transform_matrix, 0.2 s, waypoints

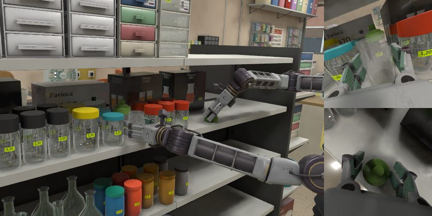R 654 -297 1116, 60 -9 -79, -15 -99 0, 79. L 921 79 1137, 79 -61 -1, -61 -79 0, 74. Camera 652 1107 1435, 16 -96 -21, -98 -17 4
right matrix: 0.784 -0.154 0.601 0.654 -0.124 -0.988 -0.092 -0.297 0.608 -0.003 -0.794 1.116; gripper: 0.079
left matrix: 0.008 -0.608 0.794 0.921 -0.004 -0.794 -0.608 0.079 1.000 0.001 -0.009 1.137; gripper: 0.074

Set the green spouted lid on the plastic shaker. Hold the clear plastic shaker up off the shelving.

right matrix: 0.783 -0.154 0.603 0.653 -0.124 -0.988 -0.091 -0.296 0.609 -0.003 -0.793 1.118
left matrix: 0.009 -0.606 0.795 0.920 -0.006 -0.795 -0.606 0.080 1.000 0.001 -0.011 1.137
